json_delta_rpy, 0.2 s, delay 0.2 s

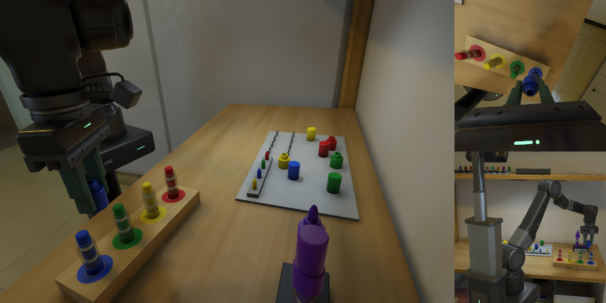R 597 -294 167, 0 0 -100, 60 -80 0, 32. Base. Camera 934 -409 370, -55 71 -44, 81 59 -5

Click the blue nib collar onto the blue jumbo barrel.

{"arm": {"position": {"x": -1.2, "y": -4.1, "z": -7.0}, "grip": 0.18}}
